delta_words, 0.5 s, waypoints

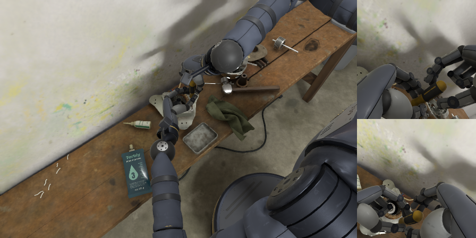R 26 591 490, 0 100 0, -57 0 82, 33, tips 15 23 124, 24 71 125, 6 71 125, -10 40 66, -21 39 60. L 19 634 490, 77 8 64, 64 0 -77, 14, tips 15 -30 124, 24 -59 125, 6 -59 125, -10 -42 56, -22 -41 51. Base. Camera 783, -3 85 53, 100 3 0

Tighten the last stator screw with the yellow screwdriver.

R right 3 down 1 away 3 tipnear 1 ccw 57t500500500i500500500m500500500r500500500l500500500 L right 0 tipaway 0 close 14t500489497i499506498m500506498r500500500l500500500 B500500500
